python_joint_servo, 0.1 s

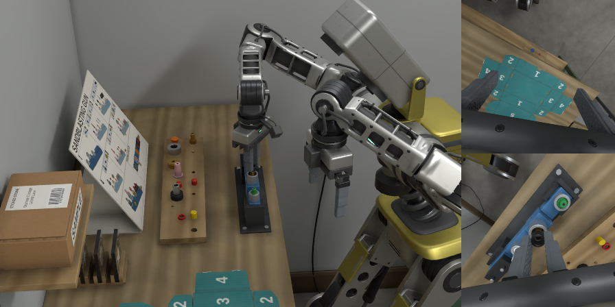R joints 116 52 -102 124 -72 88 -58, 344 -180 142, 0 0 -100, 79 62 0, 19. L joints 147 52 -107 96 128 -115 47, 350 270 355, 0 0 -100, 0 100 0, 110. Torso joints 375. Camera 891 1368 1244, -25 -80 -55, -95 32 -3
right.servo_j([2.027, 0.906, -1.783, 2.171, -1.258, 1.543, -1.004])
right.gripper.move(0.019)
left.servo_j([2.568, 0.909, -1.874, 1.669, 2.234, -2.002, 0.815])
left.gripper.move(0.110)
torso.move(0.375)

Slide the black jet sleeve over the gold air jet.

right.servo_j([2.019, 0.908, -1.788, 2.177, -1.269, 1.535, -1.002])
right.gripper.move(0.014)
